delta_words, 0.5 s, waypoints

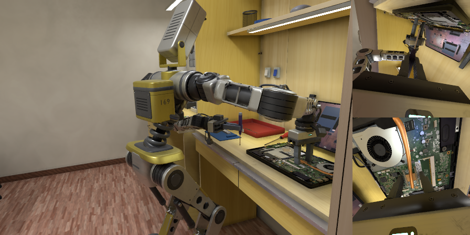R 461 373 811, 0 100 0, -95 0 -31, 42. L 252 270 945, 79 0 -62, 62 0 79, 13. Base. Camera 399, -1 22 98, 100 5 0

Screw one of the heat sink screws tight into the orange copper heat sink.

R left 11 up 78 away 18 tipaway 0 L right 18 up 1 near 2 ccw 2 close 13
